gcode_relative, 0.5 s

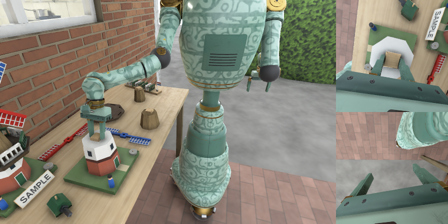R 133 -320 887, -1 0 -100, 0 100 0, 110. L -433 525 923, -25 6 -97, 22 97 0, 40. Base. Camera -1036 196 1402, 86 5 -51, 6 -100 -1

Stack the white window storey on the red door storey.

T2 G91 G1 X-0.1 Y-0.1 Z-12.2 A0.0 B0.0 C0.0 S0.4
